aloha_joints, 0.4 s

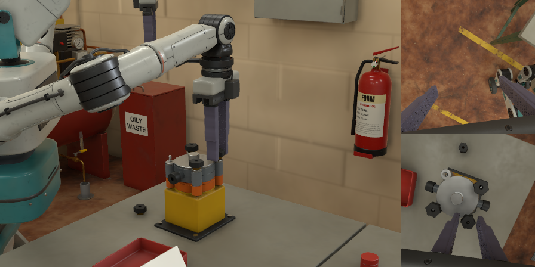R joints 112 22 -95 71 -72 100 -101, 527 -127 164, 0 -1 -100, 48 88 -1, 36. L joints 3 136 10 87 136 -102 5, 351 445 296, 0 0 -100, 0 -100 0, 128. Torso joints 229. Camera 484 -1299 572, 1 95 -30, 100 -1 -2
[0.044, 2.371, 0.171, 1.510, 2.377, -1.777, 0.082, 1.00, 1.963, 0.383, -1.656, 1.243, -1.250, 1.750, -1.771, 0.28, 0.229]

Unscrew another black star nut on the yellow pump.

[0.043, 2.372, 0.172, 1.507, 2.378, -1.779, 0.081, 1.00, 2.019, 0.377, -1.747, 1.241, -1.179, 1.701, -0.858, 0.28, 0.228]
